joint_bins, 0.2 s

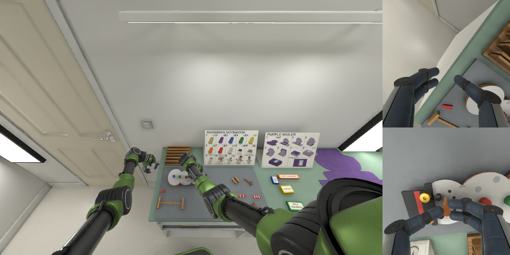R joints -15 28 46 -34 -95 -56, 570 -155 904, 0 0 -100, 27 96 0, 7, tips 0 -13 129, 12 10 131, -12 12 131. L joints 1 39 34 42 -67 90, 682 158 948, 0 0 -100, 27 -96 0, 28, tips 0 23 145, 12 -22 147, -12 -22 146. Torso joints 838. Base. Camera 118 -17 1849, 72 -16 -68, -21 -98 0

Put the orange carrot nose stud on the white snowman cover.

128 131 122 129 129 132 0 128 128 128 128 128 128 128 128 128 128 128 128 128 128 128 57 128 128 128 128 128 128 128 128 128 128 128 128 128
